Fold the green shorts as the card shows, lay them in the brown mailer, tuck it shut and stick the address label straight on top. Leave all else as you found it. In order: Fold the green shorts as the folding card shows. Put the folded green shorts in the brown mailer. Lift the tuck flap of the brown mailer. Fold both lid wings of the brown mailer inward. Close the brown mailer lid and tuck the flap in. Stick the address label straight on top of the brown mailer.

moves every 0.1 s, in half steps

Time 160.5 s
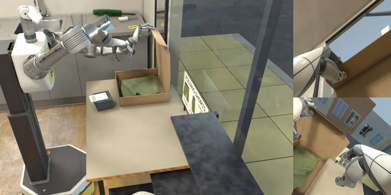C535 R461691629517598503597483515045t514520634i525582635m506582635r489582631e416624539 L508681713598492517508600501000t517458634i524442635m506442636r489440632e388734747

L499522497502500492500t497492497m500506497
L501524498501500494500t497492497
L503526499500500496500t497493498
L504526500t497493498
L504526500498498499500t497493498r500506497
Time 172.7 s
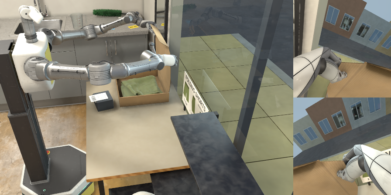C535 R532701640515553584598500482000t517539634i524553634m507556636r488560631e437667542 L514701745542554427413500450000t517458634i525445635m506440635r489434631e386705765

R490500502499518502500t500512496 L490498497498482499500t500488496e490510506
R488500501499522502500t500512496 L490498497498478499500t500488496i498508497r500502499
R487500500499524502500t500512496m499495497e492416552 L490498497500476500500t500488496
R489500499499524502500t500512496r501495498e498458535 L491498496500478500500t500488496
R491500500499526502500t500511496m499494497e503492517 L492498494498478499500t500487495i498507497
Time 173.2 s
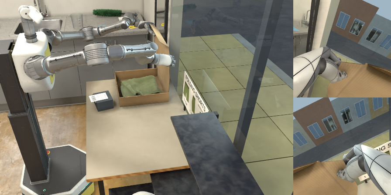C535 R531701640530552580593500464000t517538634i524553633m507556636r489562632e434647550 L513701745556553436425500434000t517459634i525445635m506439636r489433631e383709767

R489500499499526502500t500512496 L492498494498476499500t500487495
R489498499500526500500t500512496 L490498493500476500500t500487495
R489498499500524500500t500512496 L490498493501476498500t500487496
R489500499500524500500t500512497i499499500 L490498493499476497500t500487496
R488500501500524500500t500512497 L489498495499476497500t500487496
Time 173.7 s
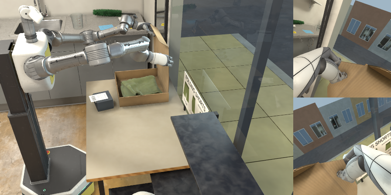C535 R530701639547552571584500445001t516537634i524553634m507557636r489563633e435647552 L512701744569552449440500420001t517460634i525445635m506440636r489432632e383715764

R487498500503526499500t500513497 L490498493499476497500t500486496i498506498
R487498503503526499500t500513496r499491496 L490496493499476497500t500486496
R487500503502524501500t500513496 L490498493499476497500t500486496m500503499
R487500505500524500500t500513496 L490498493499476497500t500486495
R487500505500524500500t500513496r500492497 L491498491498476499500t500486495i499508497
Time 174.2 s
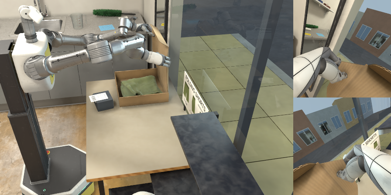C535 R528701640562550561570499429001t516538634i523553634m507557636r488564633e437647557 L510701743578551464458500409002t517460635i524444636m506440636r489433632e385720760

R487500505503526499500t500512496 L491498491499476497500t500486495m500503498
R487500505503526499500t500512496r500492496 L491498491499474497500t500486495e519510476
R487500505503524499500t500512496i500499499r500490496e508500546 L490498488500474496500t500486495i498507497e519508476
R488500507503524499500t500512497 L490498488500476496500t500486496m500502499
R488500507501524498500t499512497r500491496 L492498489500476496500t500486496
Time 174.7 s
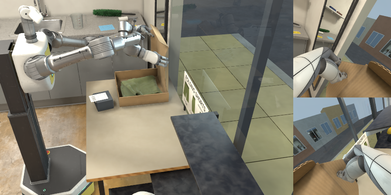C535 R526701640573548549555500417002t516537634i524554634m507557636r489564633e438646567 L508701742585549479476500403001t517460634i525445635m506440635r489433631e389723755

R488500507501522498500t499512497 L492498489499478497500t500486496
R490500506502518501500t499512496 L495498488499482497500t500486496
R493498505502512501500t499512496i500499500 L495498491499488497500t500486496
R494498504502508501500t499512496 L496498494499492497500t500487496
Rt499512497 Lt500487495
